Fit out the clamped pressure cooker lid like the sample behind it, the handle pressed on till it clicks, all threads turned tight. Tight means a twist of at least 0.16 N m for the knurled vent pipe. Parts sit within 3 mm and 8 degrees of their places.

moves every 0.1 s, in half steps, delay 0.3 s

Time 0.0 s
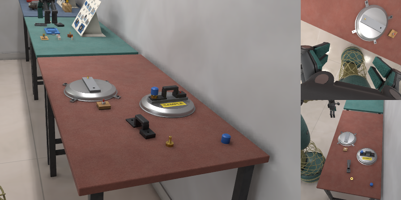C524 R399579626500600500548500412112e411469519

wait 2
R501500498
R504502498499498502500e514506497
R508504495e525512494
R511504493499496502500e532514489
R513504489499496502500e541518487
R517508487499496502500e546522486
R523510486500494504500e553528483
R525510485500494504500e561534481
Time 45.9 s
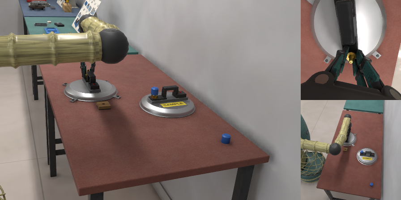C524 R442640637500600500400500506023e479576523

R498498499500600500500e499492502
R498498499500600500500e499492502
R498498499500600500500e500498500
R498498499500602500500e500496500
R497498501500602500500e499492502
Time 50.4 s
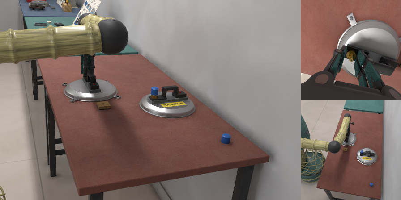C524 R441638637499600500546500411033e478569523

R500502500498400499500e500504500
R500500500500398500500e500504500
R500498500500398500500e501506498
R500498500500400500500e501506498
R499500502500400500500e501506498
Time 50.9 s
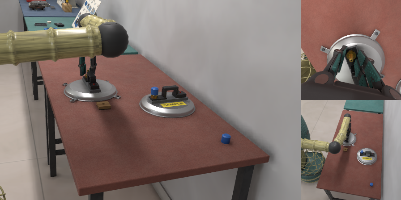C524 R441638636500600500599500488033e478571523

R499500502500398500500e501506498
R498500499500398500500e501506498
R498500499500400500500e501506498
R500500500501400498500e501506498
R500500500501400498500e501508498
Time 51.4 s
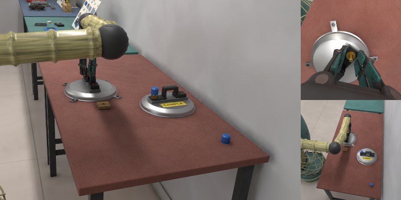C524 R441638637500600500573500569033e478573523

R500500500500398500500e500504500
R499500502498400499500e500502500
R499498502500400500500e500504500
R500500500500398500500e501506498
R500500500500398500500e501504498
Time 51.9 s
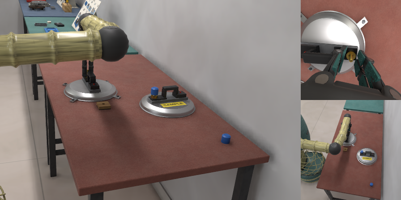C524 R442638636500600500475500597033e478574522

R500500500500400500500e501508498
R500504500500408500500
R500510500500418500500e501510498
R499508502501446498500e500508500
R500506500500480500500e500504500
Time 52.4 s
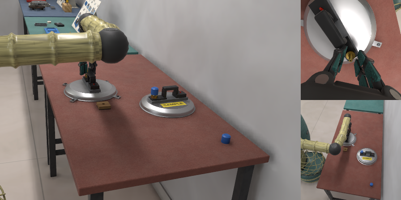C524 R441638637500600500406500535033e479576523

R498500499500496500500
hold
hold
hold
R500500500500500500467
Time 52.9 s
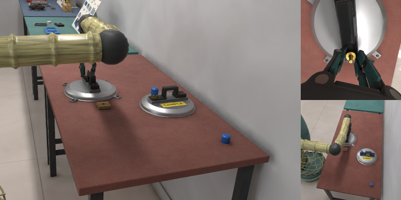C524 R442640637500600500400500503033e479577523

hold
hold
hold
R499500502500510500500
R499500502500538500500e500498500
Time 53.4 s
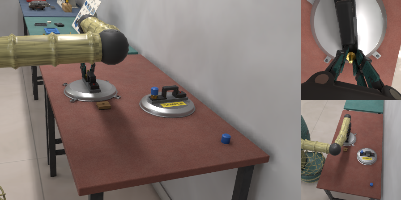C524 R442640637500600500400500503023e479577522

R499502502500568500500e500500500
R501502503500588500500e500500500
R501502503500598500500e500498500
R501502503500600500500e500498500
R501502503500602500500e500500500
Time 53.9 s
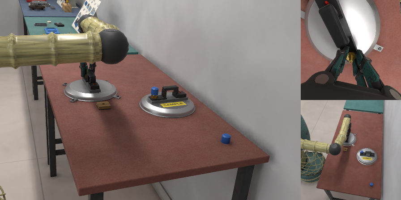C524 R442640637500600500408500539023e479576523

R501502503500602500500e500500500
R499502502502602501500e500498500
R499502502502602501500e500498500
R501502503500600500500e500498500
R499502502502600501500e499494502
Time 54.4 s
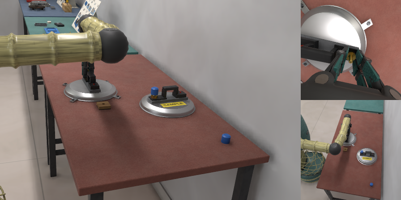C524 R442640637500600500479500598023e478576523

R499502502502602501500e500498500
R499502502500602500500e500500500
R499502502500602500500e499494502
R499502502500602500500e499494502
R499502502500600500500e500498500
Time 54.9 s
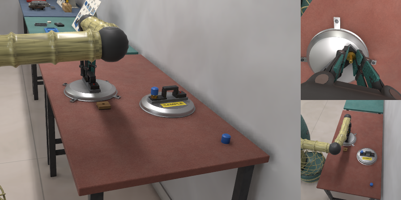C524 R442640637500600500569500572023e478575523

R499502502500600500500e500498500
R499502502500600500500e500498500
R499502502500600500500e500498500
R499502502500602500500e499494502
R499502502501602498500e499496502
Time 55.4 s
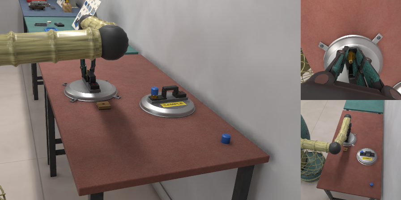C524 R442640637500600500599500484023e478573523

R499502502501600498500
R499502502502602501500e499494502
R499502502502602501500e500500500
R499502502500600500500e499494502
R499502502502600501500e499494502
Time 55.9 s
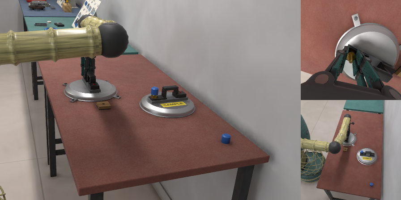C524 R442640637500600500542500409023e478571523

R499502502502600501500e500498500
R499502502500592500500
R499502502500578500500e499496502
R499502502502546501500
R499502502502516501500
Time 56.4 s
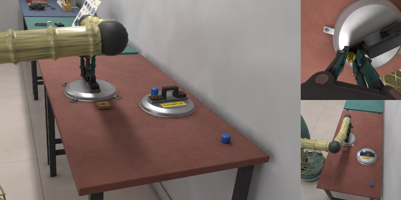C524 R442640637500600499450499413023e478570523

hold
hold
R499502502500500500510
hold
hold
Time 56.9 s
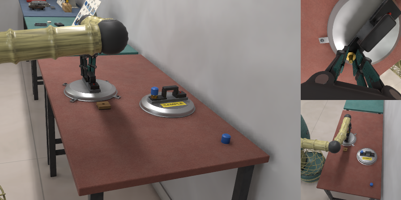C524 R442640637500600500427500432023e478569523

hold
R501496498501486498500
R500490500501456498500e501502498
R500488500500430500500e501504498
R500494500500414500500e500502500
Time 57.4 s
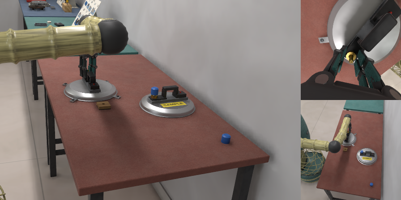C524 R442640637500600500428500431033e478569524

R500498500500404500500e501508498
R500498500500402500500e501508498
R500500500500402500500e501506498
R500500500498402499500e500510504
R500500500498402499500e500510504
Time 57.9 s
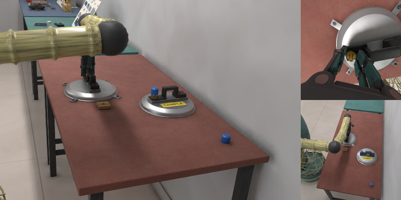C524 R442638637500600500494500400033e478570523

R499502502500402500500e501506498
R500500500500402500500e501506498
R498498499500402500500e501506498
R499498502500402500500e501508498
R499500502500400500500e501508498
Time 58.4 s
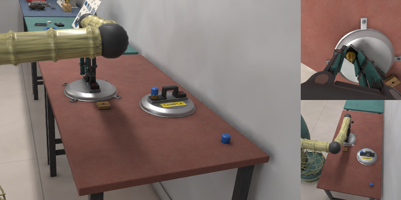C524 R442639637500600500578500437033e478572523

R500500500500400500500e500502500
R500500500500402500500e500502500
R498500499501402498500e501508498
R498500499501402498500e501506498
R500500500498402499500e500502500
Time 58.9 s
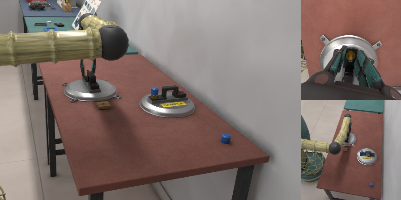C524 R442638637500600500596500527033e478573523

R499500502498402499500e500502500
R499500502500402500500e501508498
R500500500500402500500e501506498
R500500500500400500500e500502500
R500500500500400500500e500502500
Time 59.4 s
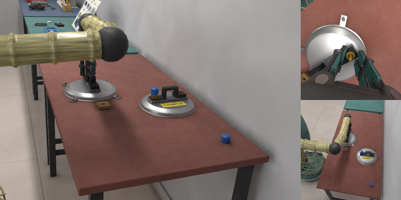C524 R442638637500600500544500590033e478575523

R500502500500408500500e501508498
R500508500500420500500
R500512500500440500500e501510498
R498506499500470500500
hold
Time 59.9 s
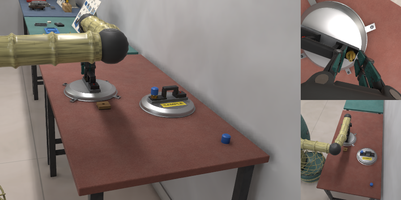C524 R442639637500600500447500585033e478576523

R500500500
hold
hold
R500498500500500500467
hold
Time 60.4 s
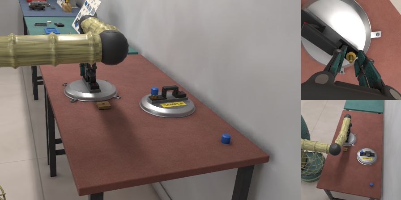C524 R442640637500600500431500573033e479577523

hold
hold
R499500502501504498500
R499500502501528498500
R499500502500556500500e500502500
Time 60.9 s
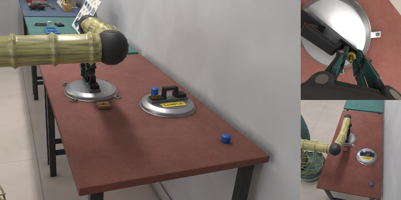C524 R442640637500600500431500573023e479577523

R499500502500580500500
R499500502500592500500e500500500
R499500502500598500500
R499500502500600500500e500500500
R499500502500598500500
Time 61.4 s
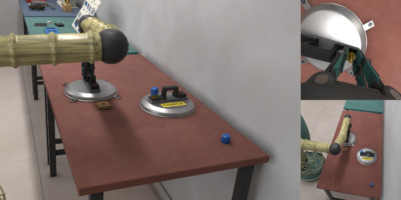C524 R442640637500600500472500596023e478576523

R499500502502598501500e500500500
R499500502500600500500e500502500
R499500502500600500500e500500500
R499500502502598501500
R499500502500598500500e499492502
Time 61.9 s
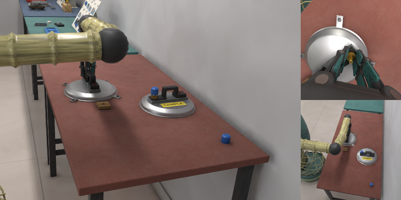C524 R442640637500600500562500578023e478576523

R499500502500598500500e500502500
R499500502500600500500e500500500
R499500502501598498500e499492502
R499500502501598498500e500498500
R499500502500598500500
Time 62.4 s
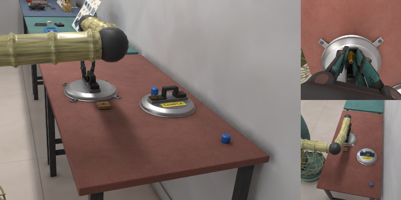C524 R442640637500600500600500495023e478575523

R499500502502600501500e499492502
R499500502502600501500e500500500
R499500502500596500500e500500500
R499500502500586500500
R499500502502568501500e500498500
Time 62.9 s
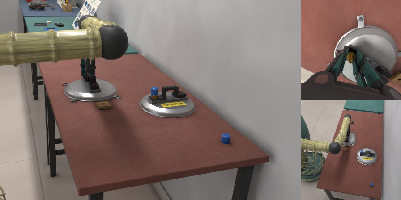C524 R442640637500600500555500417024e478573523

R499500502502534501500
R499500502500510500500
hold
hold
R499500502502500501510
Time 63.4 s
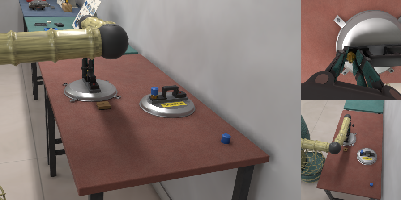C524 R442640637500600500502500400023e478572523

hold
hold
R500500500
hold
hold
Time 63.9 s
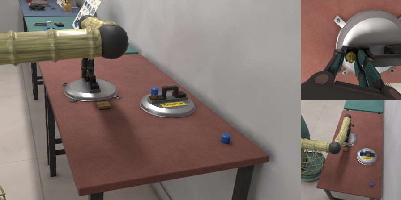C524 R442640637500600500501500400033e478572523

hold
R500480500
R502458497500500500521e498480499
R514438488e502468480
R533430473e506468466
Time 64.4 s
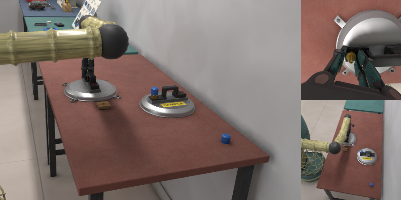C524 R442640637499600500501500400033e478572523

R564438445498498499500e514474434
R587460426e518484413
R596480423498498499500e516494407
R596488423498496499500e514500408
R596492423e510502410
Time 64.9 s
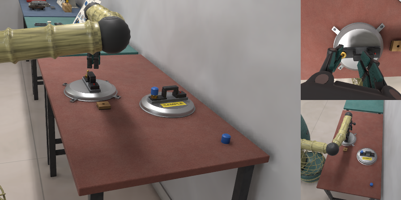C524 R452624628500600501502501400053e480565514

R597494421500498500500e506500417
R597498421500496500500e503504418
R597500421498496499500e501510421
R596502423498496499500e499510429
R596502423e496506430
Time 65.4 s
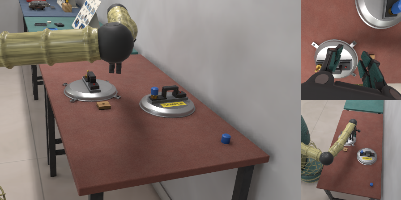C524 R479622606500600501505501400054e483565489

R597504421498496499500e494506436
R597506421498496499500e493506442
R594508421500496500500e493508446
R596508423500496500500e492508451
R597508421499496497500e494512459
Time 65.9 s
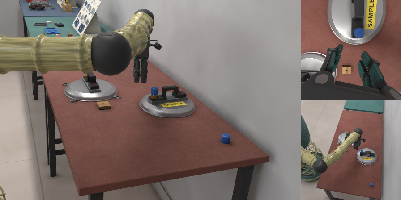C524 R506623584500600500509500400054e483567468

R594510421499496497500e494512464
R594512421e494508468
R596512423498496499500e494508475
R596514423e496506484
R593516423499496497500e498512487
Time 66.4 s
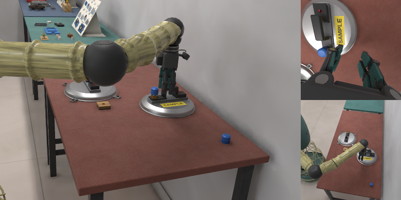C524 R533625562499600501513501401054e481570455

R595516424e498508492
R595516424499498497500e500508500
R595520424498496499500e503514511
R592524425e506514520
R585528432499498497500e505516522
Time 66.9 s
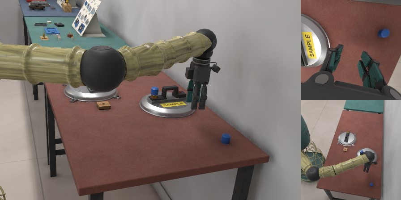C524 R560630540499600501516501401054e480573451

R574528444
R551528463
R529524480
R511512493499498497500
hold
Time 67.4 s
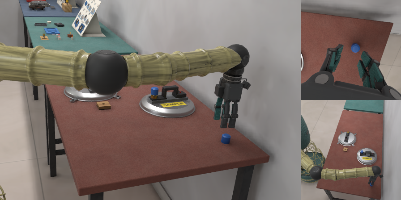C524 R583637521499600501518501402054e482577457

hold
hold
hold
hold
R498498503
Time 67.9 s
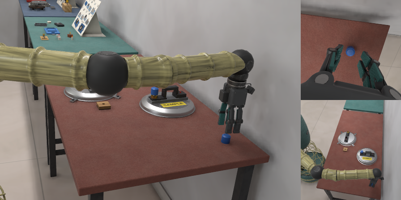C524 R585640519500600500519500402054e482578458

R497498505
hold
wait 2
R498510499
R498524499500500500490
R498536499
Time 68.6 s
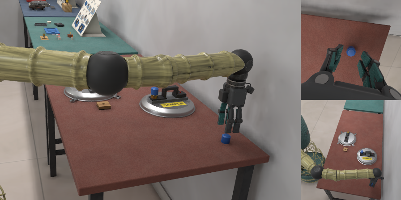C524 R585640520500600500519500402054e482578458

R499540502e502522501
R499534502e502524504
R499524502
R497512501
hold
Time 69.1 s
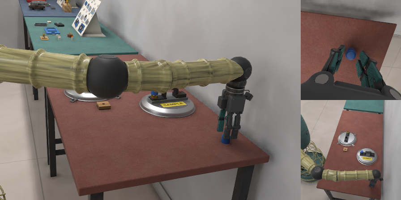C524 R585647520500600500519500402044e482581459

hold
R499498502500500500460
R500500500500500500460
R500498500500500500460
R499498502500500500470
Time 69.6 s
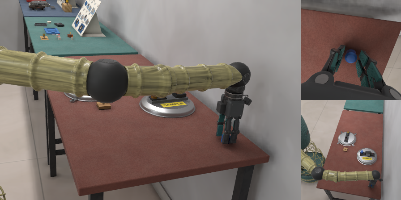C524 R585651520500600500519500402044e482583459

hold
hold
R496480502
R490460508
R468446525
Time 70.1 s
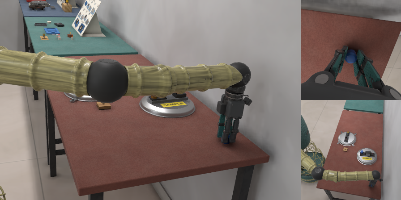C524 R585651520500600500519500402029e482583459

R442444546e495476474
R422446563500498500500e494482471
R413456571499496502500e493484477
R409462576499496502500e496482488
R406466579e497484493
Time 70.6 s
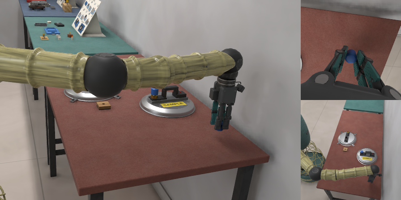C524 R576639527501600500519500402029e481578455

R404468577501496503500e498484499
R406472579e500486507
R405474580501496503500e502488513
R405476580501496503500e503486518
R405478580502496501500e504486524
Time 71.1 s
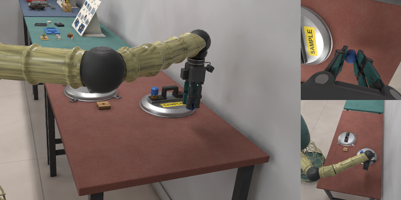C524 R551630548501600500523500403029e480573451

R402480581500496500500e506488532
R403482579499496502500e508494537
R405482580501496503500e508490545
R405486580501496503500e508490549
R402486581500496500500e507490554
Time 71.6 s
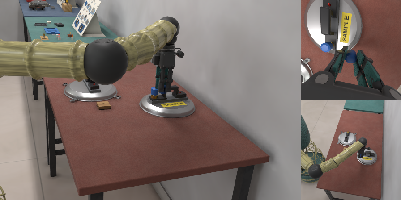C524 R525624569501600500526500403029e481570456

R402488581500496500500e506490555
R403488579501496503500e506490564
R403488579501496503500e504488568
R405490580500496500500e502490574
R403494579500496500500e500492577
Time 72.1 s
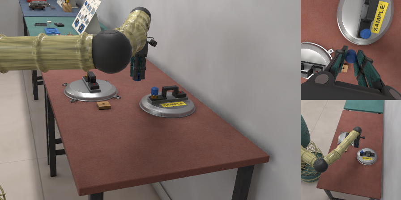C524 R498621591500600500530500405029e483567470

R403496579e498496581
R403498579502496501500e494494583
R403502579e491494584
R404504577500496500500e487496591
R407510577e485502591
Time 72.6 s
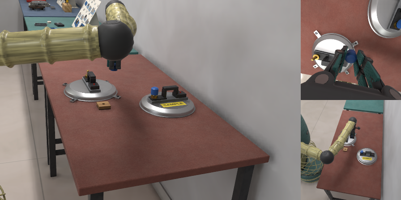C524 R471619612500600500533500406029e483564491

R415518570502498501500e484506581
R429524560502498501500e484508570
R451528538e489510545
R474528519e494514525
R490516508
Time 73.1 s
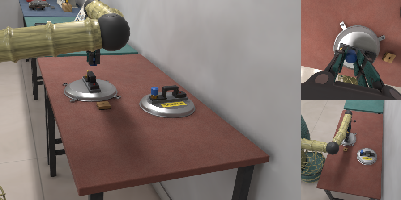C524 R447622633500600500535500406029e479563516

hold
hold
hold
hold
hold
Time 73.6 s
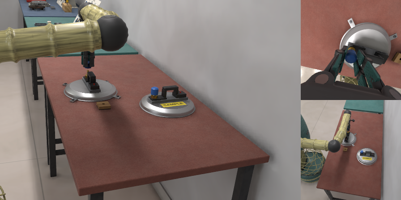C524 R441627637500600500536500407029e477566523

R501500498
R502502497
hold
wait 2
R497508501
R496518500
